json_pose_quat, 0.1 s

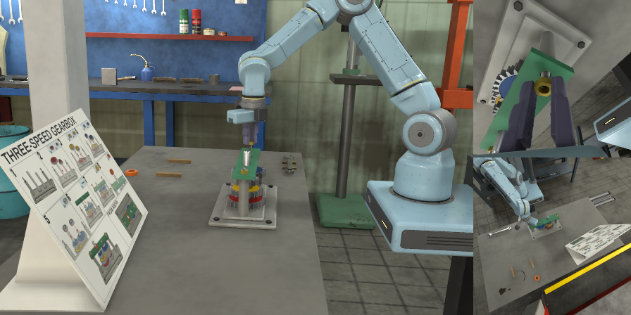R 525 -48 155, -1 0 -100, -74 -67 1, 16. Base. Camera 494 1226 448, 6 -96 -26, -100 -6 2
{"arm": {"position": [0.525, -0.048, 0.155], "rotation": [0.001, 0.913, -0.408, -0.004], "gripper": 0.016}, "base": [0.000, 0.000, 0.000]}

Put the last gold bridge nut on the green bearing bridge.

{"arm": {"position": [0.525, -0.047, 0.151], "rotation": [0.001, 0.913, -0.408, -0.003], "gripper": 0.009}}
